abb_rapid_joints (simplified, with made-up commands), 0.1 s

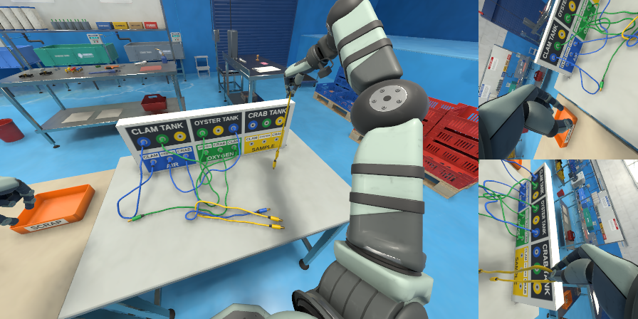R joints 145 32 28 32 65 -60 -116, 560 -459 1172, 16 -20 -97, 86 51 3, 0, tips 12 35 106, 13 47 106, 5 38 53, -8 36 47. L joints 170 46 36 111 55 -21 -59, 475 277 1079, 9 19 -98, -91 42 0, 10, tips 12 -23 104, 13 -55 105, 5 -37 63, -8 -34 55. Torso joints 628. Base. Head -27 41. Camera 129 -38 1369, 67 -34 -66, -45 -89 0
T_ROB_R: MoveAbsJ [145.4,31.6,27.7,32.2,65.4,-60.2,-116.5], v10, fine, tool0;
T_ROB_R: g_MoveTo 0.0;
T_ROB_R: Set_thumb [12.3,35.1,105.7];
T_ROB_R: Set_index [13.4,46.5,106.3];
T_ROB_R: Set_middle [5.1,37.8,52.9];
T_ROB_R: Set_ring [-8.3,35.8,47.2];
T_ROB_L: MoveAbsJ [170.2,46.3,35.7,111.0,55.1,-21.4,-59.0], v10, fine, tool0;
T_ROB_L: g_MoveTo 10.5;
T_ROB_L: Set_thumb [12.5,-22.9,104.5];
T_ROB_L: Set_index [12.8,-55.2,105.1];
T_ROB_L: Set_middle [5.2,-36.9,62.7];
T_ROB_L: Set_ring [-8.5,-33.8,55.2];
Set_torso [628.5];
Set_base [0.0,0.0,0.0];
Set_head [-26.7,41.4];

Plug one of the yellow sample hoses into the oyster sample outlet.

T_ROB_R: Set_thumb [14.1,52.6,99.3];
T_ROB_R: Set_index [17.4,27.1,98.2];
T_ROB_R: Set_middle [5.1,37.8,52.7];
T_ROB_L: Set_thumb [12.6,-22.8,104.5];
T_ROB_L: Set_index [12.7,-55.2,105.1];
T_ROB_L: Set_middle [5.1,-36.8,62.7];
T_ROB_L: Set_ring [-8.5,-33.7,55.6];
